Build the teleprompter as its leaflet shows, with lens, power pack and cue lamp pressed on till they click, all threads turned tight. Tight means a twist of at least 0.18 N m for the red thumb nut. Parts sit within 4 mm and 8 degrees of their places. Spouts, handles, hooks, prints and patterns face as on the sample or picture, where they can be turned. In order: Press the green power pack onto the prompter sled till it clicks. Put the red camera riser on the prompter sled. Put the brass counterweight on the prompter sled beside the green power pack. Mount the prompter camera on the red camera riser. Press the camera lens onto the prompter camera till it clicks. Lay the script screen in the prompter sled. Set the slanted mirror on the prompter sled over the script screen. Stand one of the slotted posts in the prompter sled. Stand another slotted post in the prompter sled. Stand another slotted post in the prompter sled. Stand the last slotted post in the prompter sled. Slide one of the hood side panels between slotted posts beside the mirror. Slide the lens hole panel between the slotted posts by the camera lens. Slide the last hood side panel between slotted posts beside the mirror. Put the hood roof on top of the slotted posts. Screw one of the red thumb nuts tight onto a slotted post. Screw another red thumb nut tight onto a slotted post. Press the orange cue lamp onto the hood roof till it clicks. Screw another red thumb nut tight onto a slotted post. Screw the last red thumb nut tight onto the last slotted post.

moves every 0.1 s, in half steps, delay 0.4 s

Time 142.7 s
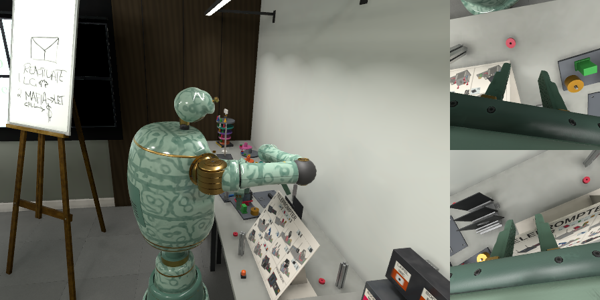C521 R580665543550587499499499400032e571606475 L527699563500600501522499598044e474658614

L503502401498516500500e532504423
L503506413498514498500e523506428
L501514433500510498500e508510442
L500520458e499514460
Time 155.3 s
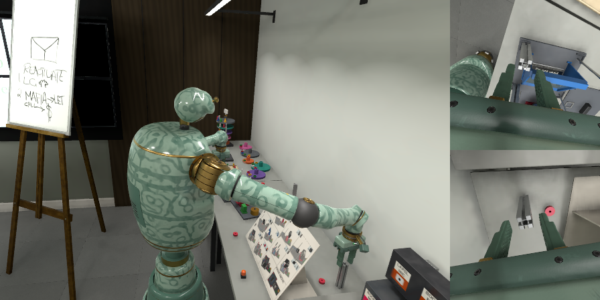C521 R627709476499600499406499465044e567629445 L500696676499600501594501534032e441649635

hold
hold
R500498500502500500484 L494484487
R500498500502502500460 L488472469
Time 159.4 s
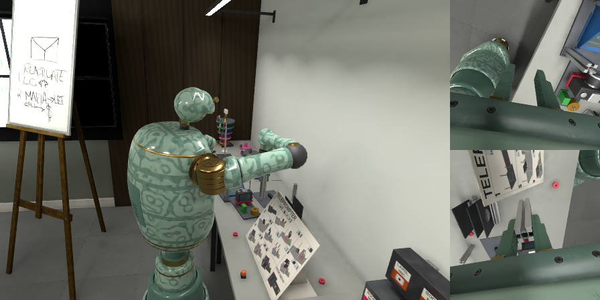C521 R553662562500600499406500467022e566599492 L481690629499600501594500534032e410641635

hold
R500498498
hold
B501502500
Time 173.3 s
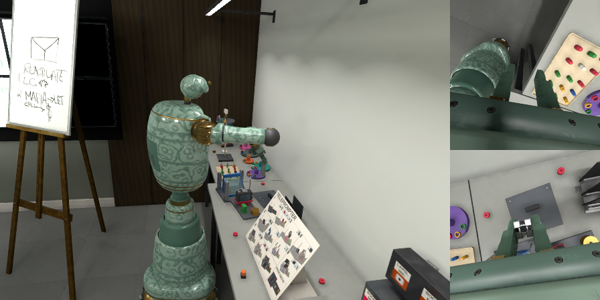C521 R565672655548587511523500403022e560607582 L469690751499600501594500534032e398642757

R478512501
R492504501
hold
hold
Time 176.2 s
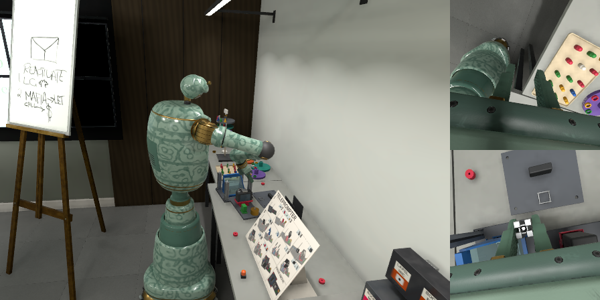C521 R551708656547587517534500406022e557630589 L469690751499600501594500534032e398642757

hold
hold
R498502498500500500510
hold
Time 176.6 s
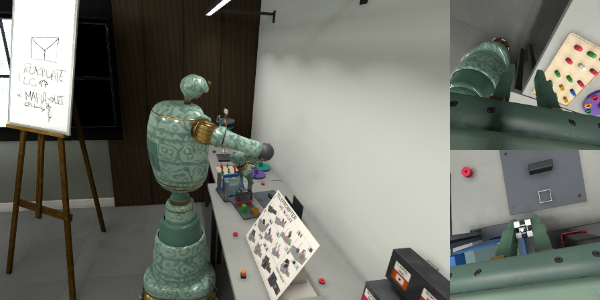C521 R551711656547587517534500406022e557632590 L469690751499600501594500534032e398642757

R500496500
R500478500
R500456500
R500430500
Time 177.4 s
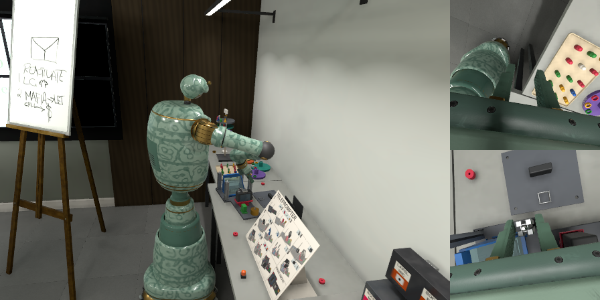C521 R551704656547587517534500406032e558628589 L469690751499600501594500534032e398642757

R544490452508532517500
R544506450508534517500
R544508448508534515500
R544508448508534515500
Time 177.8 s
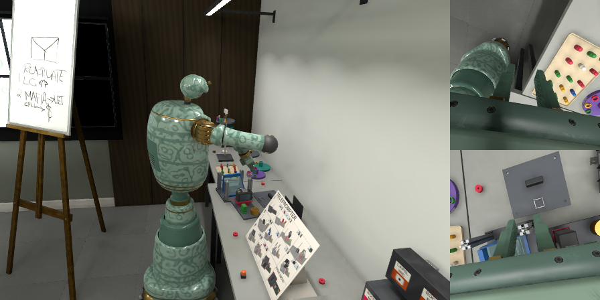C521 R554690652545588515525504403026e559620584 L469690751499600500594500534032e398642757

R544506450510534517500
R546506450510534517500
R546506450508534515500
R544508450508534515500
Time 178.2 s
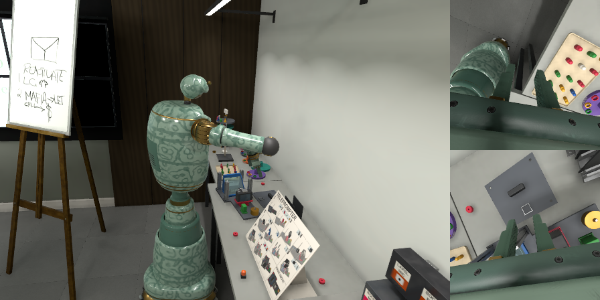C521 R564691641537592510499511401026e558618570 L469690751500600500594500534032e398642757

R544508450508536517500
R544506450510536517500
R544506452510534517500
R544506452508534515500
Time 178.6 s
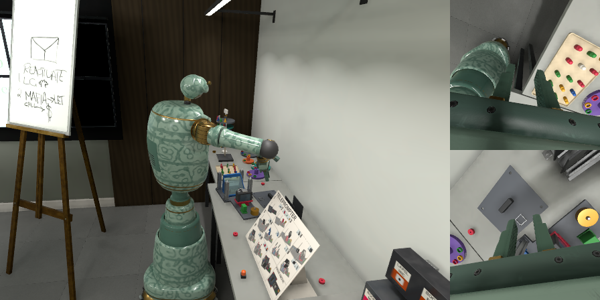C521 R573692631528596508473516405026e555617559 L469690751499600501594500534032e398642757

R546506452508534515500
R544506452508534517500
R544506452510534517500e492496485
R544504452510534515500e494492489
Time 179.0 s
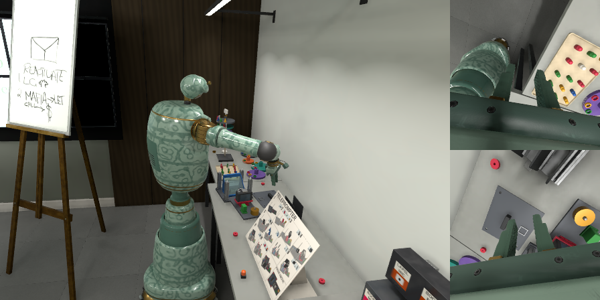C521 R582694620518598509448518417026e552617551 L469690751499600501594500534032e398642757

R544504452508534515500
R544506452508534517500
R544506454508534517500
R544506454508534515500
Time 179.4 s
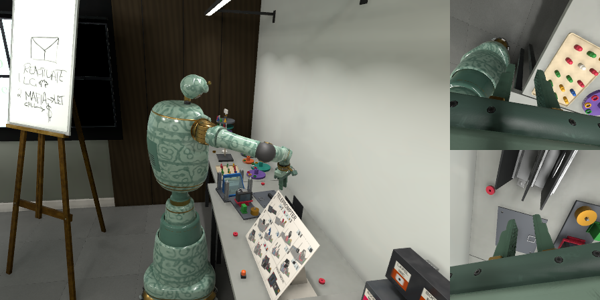C521 R593696609508599513424514436026e549616547 L469690751499600501594500534032e398641757

R544506454508534515500
R541506456508532513500
R535508463508528511500
R528516470505522509500
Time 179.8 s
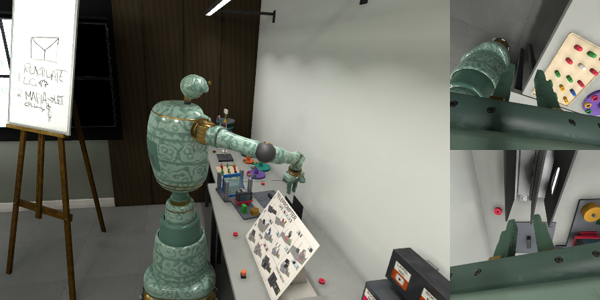C521 R603697599500598518409507458026e550617547 L469690751499600501594500534032e398642757

R521522479505516507500
R511518489
hold
hold
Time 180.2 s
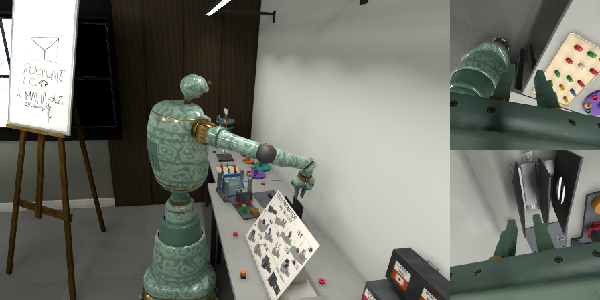C521 R610699591495597524402500478026e551620551 L469690751499600501594500534032e398642757

hold
R500512500
R500524498498502500500
R498534498
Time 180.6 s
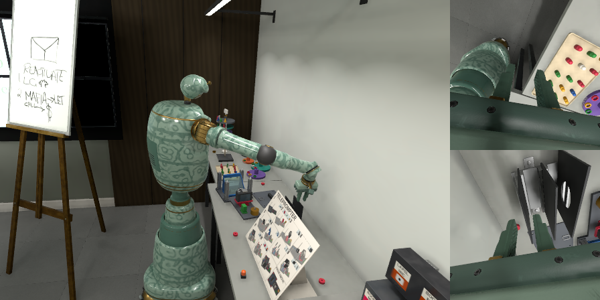C521 R612702590494596526402499481026e552622553 L469690751499600501594500534032e398642757

R500536498
R500532500500502498500
R500524498
R500512498
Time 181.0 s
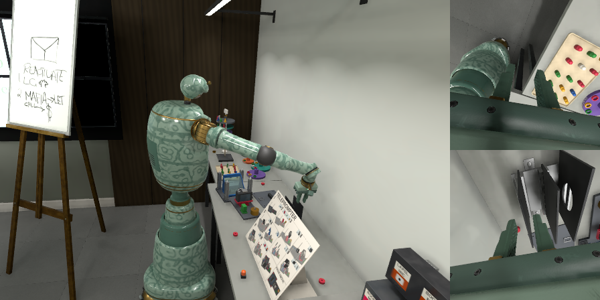C521 R612706589494597525402499482026e552624554 L469690751499600501594500534032e398642757

hold
hold
hold
R500498500500502500484
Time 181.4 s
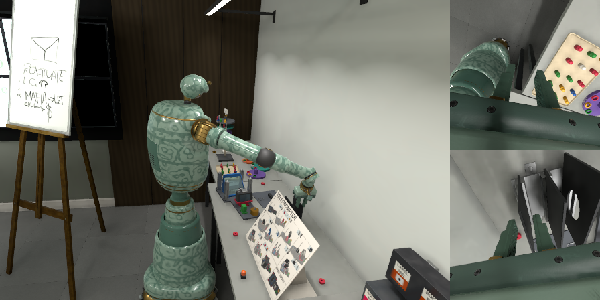C521 R612711589495597525401499483026e552627556 L469690751499600501594500534032e398642757

R500498500500502502474
hold
R498496500
R498480500
R498458500
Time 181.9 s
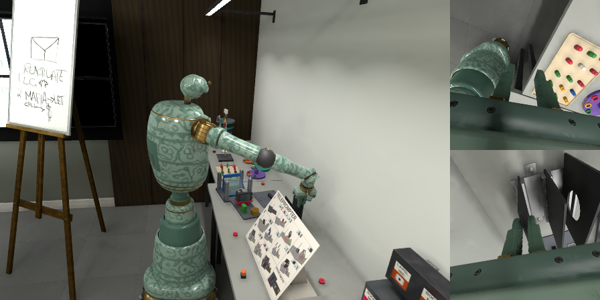C521 R612711589495597525401499484003e552627556 L469690751499600501594500534032e398642757

R498434500e499460476
R496416503
R486406514
R475404527500498500500
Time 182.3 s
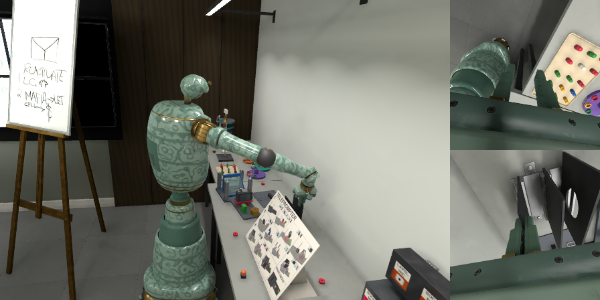C521 R612709589495597525401499484002e552627556 L469690751499600501594500534032e398642757

R465410541500496500500
R456416550
R447430559500496502500
R440442566500494502500
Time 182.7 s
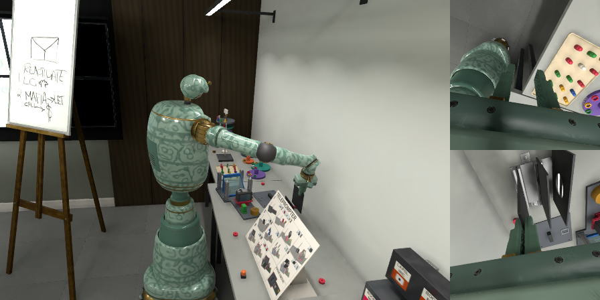C521 R610691591495597525401499484002e551618549 L469690751499600501594500534032e398642757

R433464573500494502500e503480504
R430480580502494502500
R428488582502494502500
R428490582500494502500
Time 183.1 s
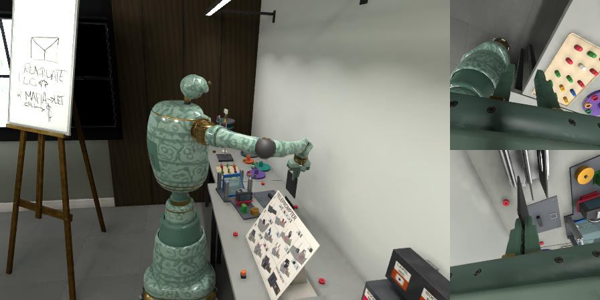C521 R601675602495597524402499481002e548611544 L469690751499600501594500534032e398642757

R430490580500494500500
R428490580500494500500
R428490580502494502500e520486542
R428490580502494502500
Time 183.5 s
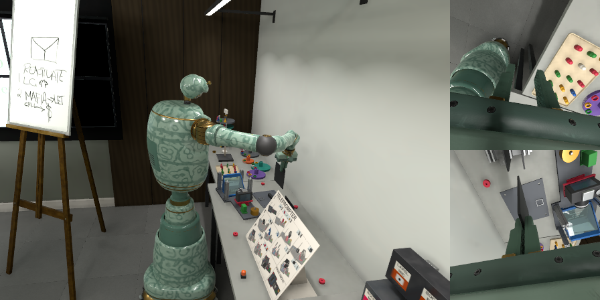C521 R586671619493597524403499477002e549608546 L469690751499600501594500534032e398641757

R430488580
R430490580500494500500
R430490580500494500500
R430490578500494500500
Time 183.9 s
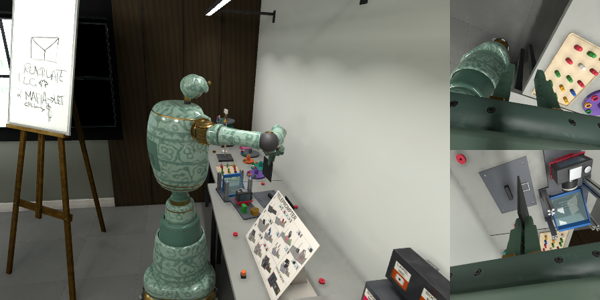C521 R572669636492597524404499473002e553606553 L469690751499600501594500534032e398641757

R435494573
R444502562502496502500
R459514544502496502500
R475522527
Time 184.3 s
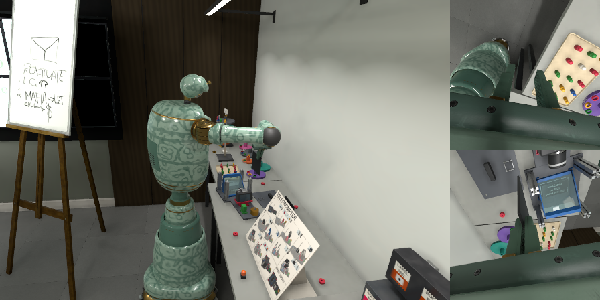C521 R557667653492597523405499470002e558604567 L469690751499600501594500534032e398641757

R487516512
R496506503
hold
hold
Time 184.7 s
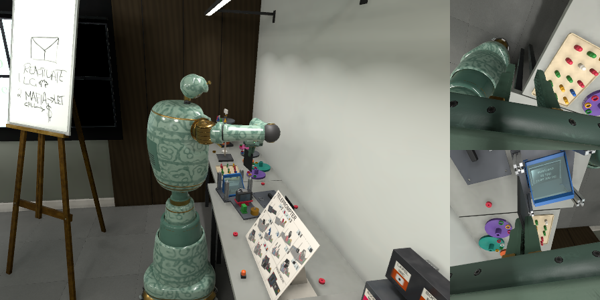C521 R547669665491597523406499467002e560604580 L469690751499600501594500534032e398641757

R500516498500498498500
R500530498
R500532498
R500524498e501508504
R500522500
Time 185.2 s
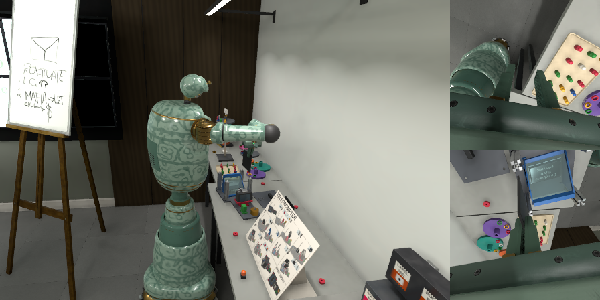C521 R546670666491597524406499467002e560605582 L469690751499600501594500534032e398641757

R498520500
R500514500
R500510498
R500508498
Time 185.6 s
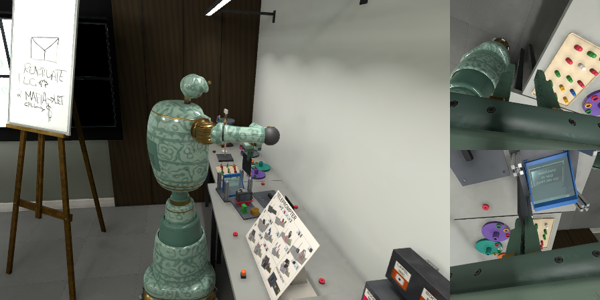C521 R546677665491597523406500466002e560608583 L469690751499600501594500534032e398642757

R498506500
R500502500
hold
hold
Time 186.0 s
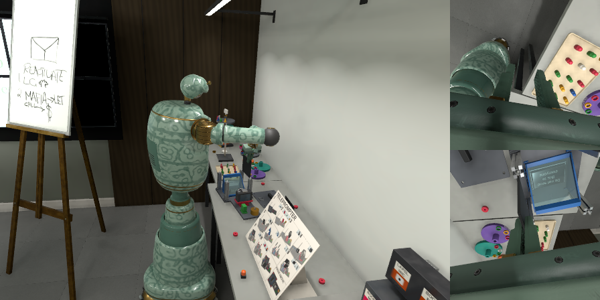C521 R546680665491597523406500466002e560610583 L469690751499600501594500534032e398641757

hold
R500518500
R500538500
R498556498
R498564498
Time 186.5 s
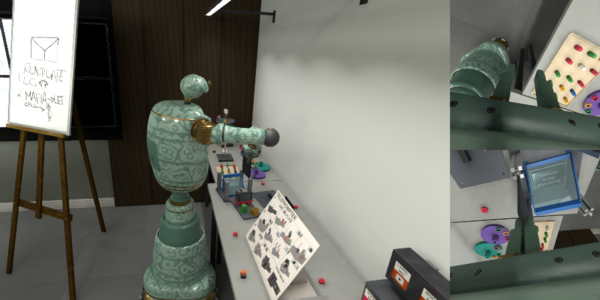C521 R546681665491597523406500466002e560610583 L469690751499600501594500534032e398642757

R498570498
R500568500
R500562500
R500552500
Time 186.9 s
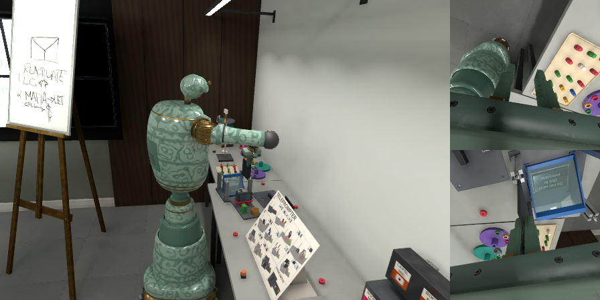C521 R546690665491597523406499466002e560617584 L469690751499600501594500534032e398642757

R500540498
R500528498
R500516500
R498510500
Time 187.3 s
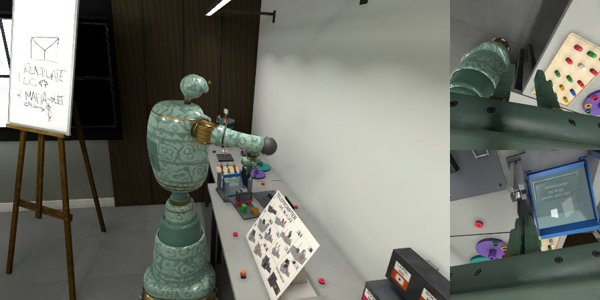C521 R546702665491597523406499466002e559624585 L469690751499600501594500534032e398642757

hold
hold
hold
R500500498500500500510
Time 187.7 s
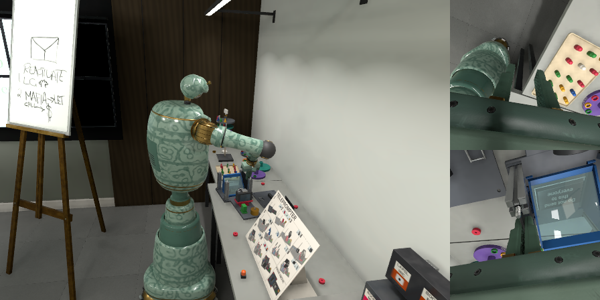C521 R546709665491597523406499466002e558628586 L469690751499600501594500534032e398641757

hold
hold
hold
R500488500
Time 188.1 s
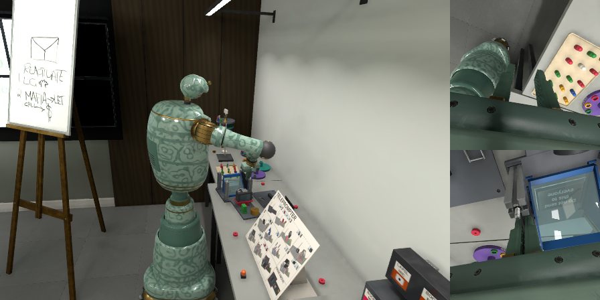C521 R545710665491597523406500466002e558628586 L469690751499600501594500534032e398642757

R500468500
R501446496
R507428489498500500500
R520432467494502499513
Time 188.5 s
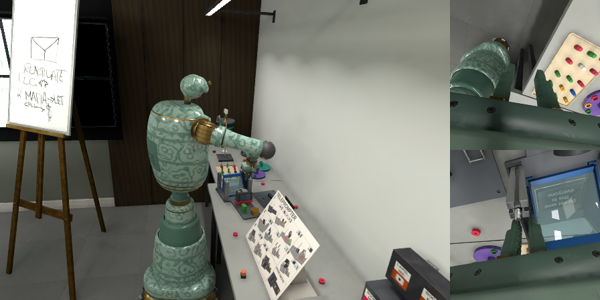C521 R545710665491597523406500466012e558628586 L469690751499600501594500534032e398642757

R538456434487504496500
R551482411481504496500e499466448
R556498402481506496500e497470444
R556506402481506494500e493480446
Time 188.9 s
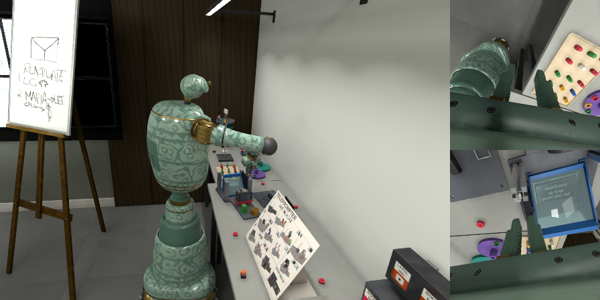C521 R548696662492597522406500467012e559620582 L469690751499600501594500534032e398641757

R555508400479506495500
R558506402479504495500
R557506400479504495500
R557506400479506495500
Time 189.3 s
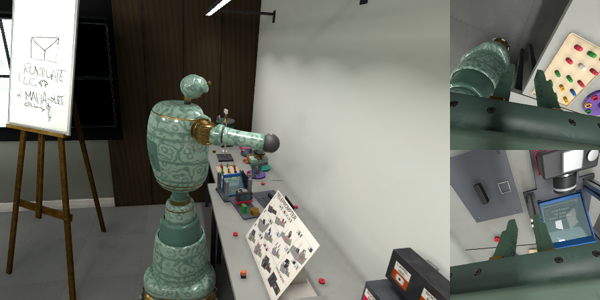C521 R557694645495599511405499470025e559615573 L469690751499600500594500534032e398642757

R558506402479506495500
R558506402479506495500
R558504402481506492500
R552506406481504492500
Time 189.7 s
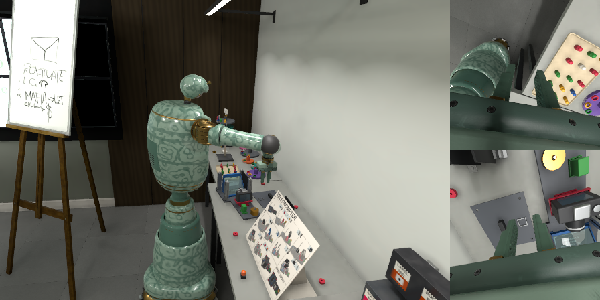C521 R569696625499600497404498473025e557613562 L469690751499600501594500534032e398642757

R547510413481504494500
R539514430485504496500
R528520452490502497500
R516518472
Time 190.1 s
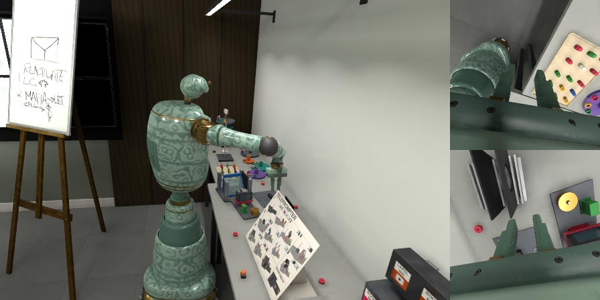C521 R581697604503599484402499478025e553612554 L469690751499600501594500534032e398642757

R507510489498500498500
hold
hold
hold
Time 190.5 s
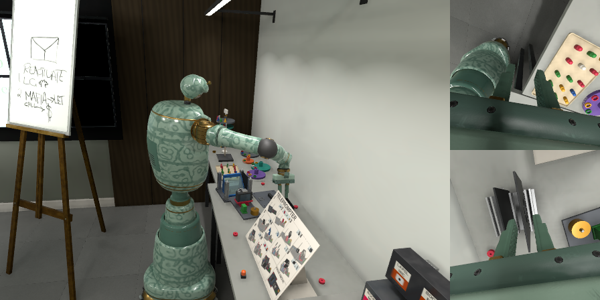C521 R588701591504597474402499480025e552613551 L469690751499600501594500534032e398642757

hold
R502508498500504500500
R504520497500508500500e506502511
R502532498
R502538498
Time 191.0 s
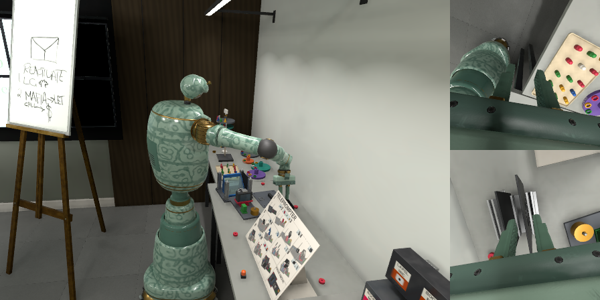C521 R589701590505596474402499480025e552614551 L469690751499600501594500534032e398642757

R498536498
R498526500
R500512500
R500504500
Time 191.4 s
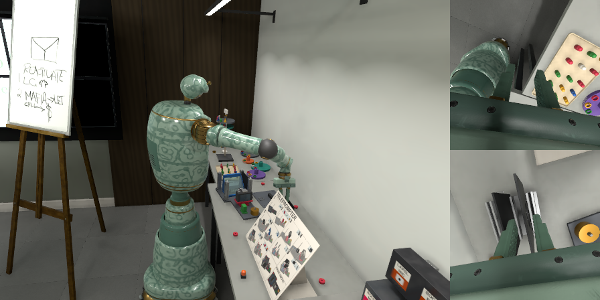C521 R589707590503596473401499484025e553616553 L469690751499600501594500534032e398642757

hold
hold
R500500500502502500484
R500500500502502500475
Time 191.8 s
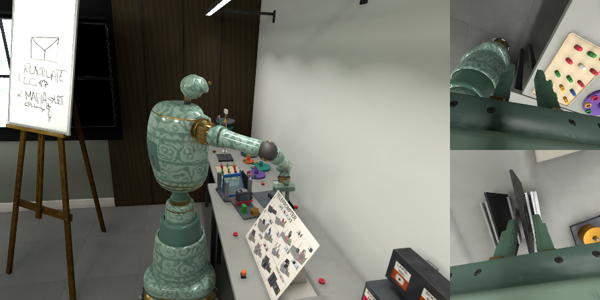C521 R589711590504596473401499484025e553618554 L469690751499600501594500534032e398642757

hold
R500496500
R500478500
R500456500
R498432500
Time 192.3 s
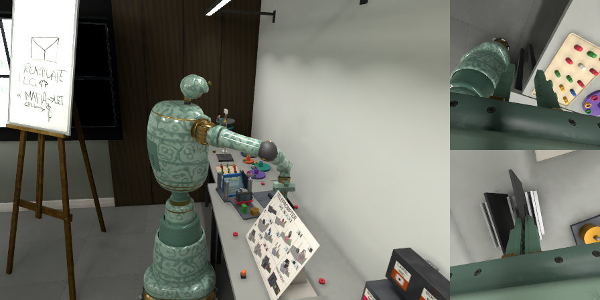C521 R589711590503597474401499484003e553618554 L469690751499600501594500534032e398642757

R494416503500502500500
R480416517500512500500
R462428533498524502500
R450448547498534502500
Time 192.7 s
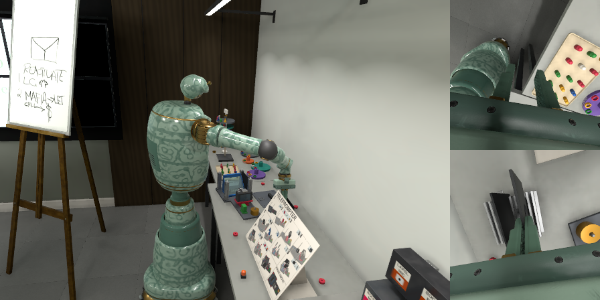C521 R589705590504597474401500484003e553616553 L469690751499600501594500534032e398642757

R445466554498538502500e514472530
R441474554500538500500e515472534
R441476554500538500500
R441476556500540502500
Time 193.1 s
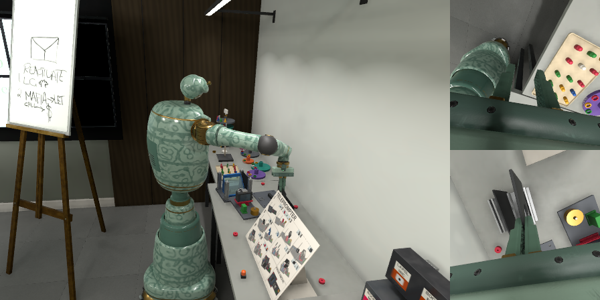C521 R584689594501597474400500495003e552609550 L469690751499600501594500534032e398642757

R441476556500540502500
R441474556500538502500
R441474556500538502500
R441474556500538502500
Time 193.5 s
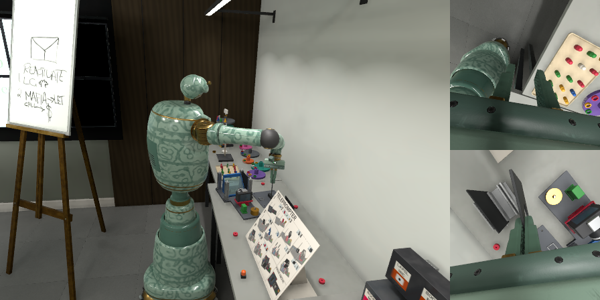C521 R572684606494596474403500523003e554604556 L469690751499600501594500534032e398642757

R443476556500538500500
R443476556500538500500
R443474556502538500500
R443474556502538502500
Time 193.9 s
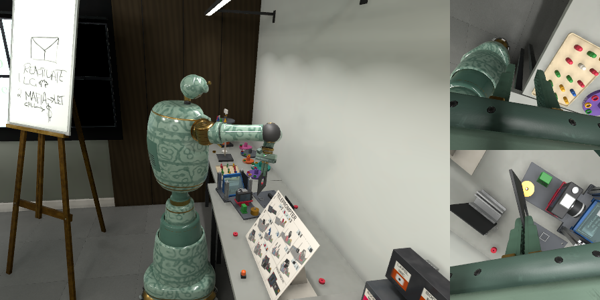C521 R560678618486596477413500549003e556599564 L469690751499600501594500534032e398642757

R443474556500538502500
R443476556500538502500
R445476556500538500500
R448480551502536500500
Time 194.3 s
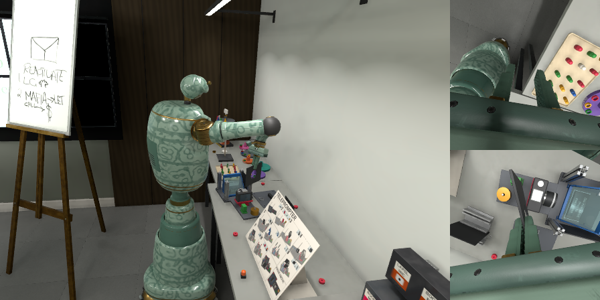C521 R547672632481596482433500574003e558592574 L469690751499600501594500534032e398642757

R453486545502530500500
R464502535500522502500
R477518523500516502500
R489518511
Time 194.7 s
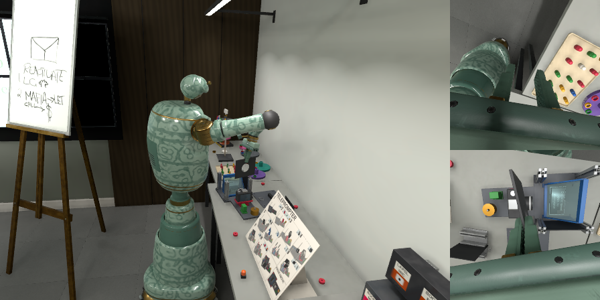C521 R536668642477596487452501588003e557588582 L469690751499600501594500534032e398642757

hold
hold
hold
R500516498500500498500
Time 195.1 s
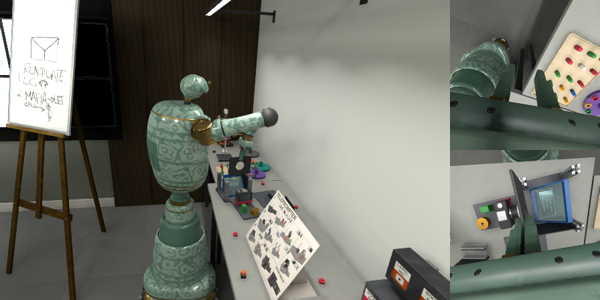C521 R530670649475596491467500594003e557587589 L469690751499600501594500534032e398642757

R500532498
R500534498
R502524498
R500520498
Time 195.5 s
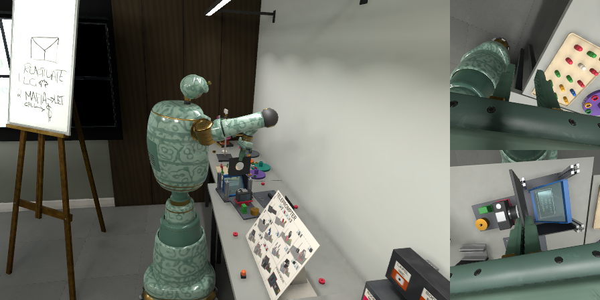C521 R530670649475596491467500594003e557587589 L469690751499600501594500534032e398642757

R500520500
R500516500
R500510500
R500506500
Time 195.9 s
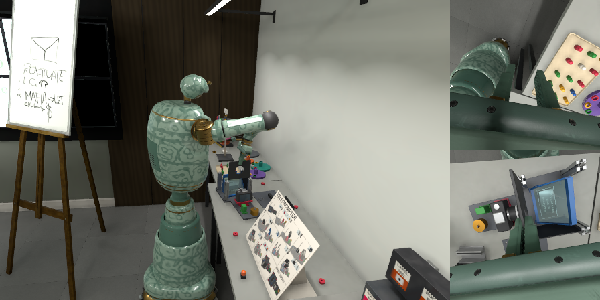C521 R530677648475596491467500594003e558592591 L469690751499600501594500534032e398642757

R500506500
R500504498
hold
hold
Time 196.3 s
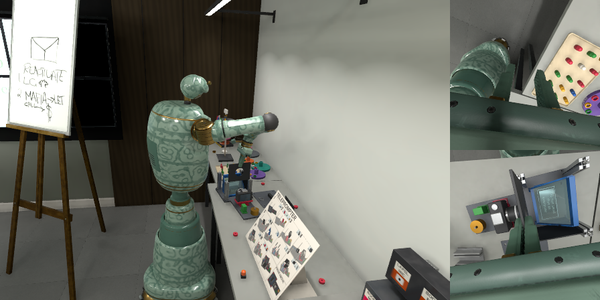C521 R530680649475597491467500594003e559593591 L469690751499600501594500534032e398642757

hold
R498516500
R498536500
R500556500
R500566500
